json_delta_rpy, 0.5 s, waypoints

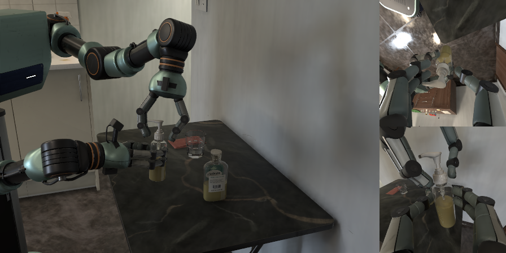R 647 -52 1022, 45 87 -19, 89 -46 0, 33, tips 0 -24 145, 12 25 146, -12 27 146. L 651 -37 1066, -2 -34 -94, 96 26 -12, 46, tips 0 32 146, 12 -31 147, -12 -31 147. Camera 1106 -795 1427, -41 83 -36, 90 45 1

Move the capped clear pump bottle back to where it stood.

{"right": {"position": {"x": -4.5, "y": -56.6, "z": 87.7}, "rotation": {"roll": -4.9, "pitch": -0.4, "yaw": 0.3}, "grip": 0.15, "thumb": {"thumb_x": 0.0, "thumb_y": 27.5, "thumb_z": -12.6}, "index": {"index_x": 0.0, "index_y": -21.1, "index_z": -6.9}, "middle": {"middle_x": 0.0, "middle_y": -19.2, "middle_z": -5.7}}, "left": {"position": {"x": -5.6, "y": -51.9, "z": 86.6}, "rotation": {"roll": -7.0, "pitch": -12.2, "yaw": -23.8}, "thumb": {"thumb_x": 0.0, "thumb_y": 0.4, "thumb_z": -0.1}, "index": {"index_x": 0.0, "index_y": 0.3, "index_z": 0.0}, "middle": {"middle_x": 0.0, "middle_y": 0.3, "middle_z": 0.0}}}
